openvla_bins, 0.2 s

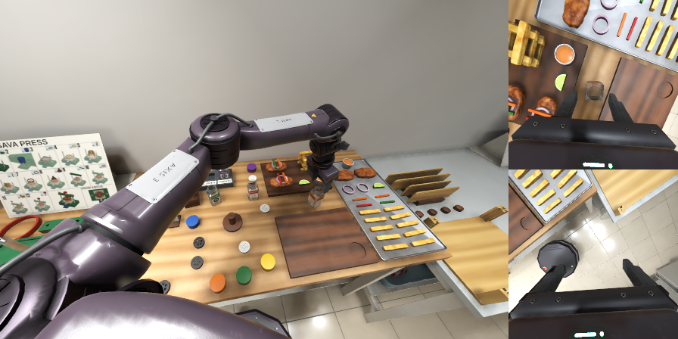R 580 226 268, 0 71 70, 94 24 -25, 110. L 250 54 647, 23 63 75, 38 65 -66, 58. Base. Head 20 44. Camera 620, 0 -71 -70

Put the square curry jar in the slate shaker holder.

128 128 128 128 128 128 255 133 132 130 128 126 126 135 128 128 128 128 128
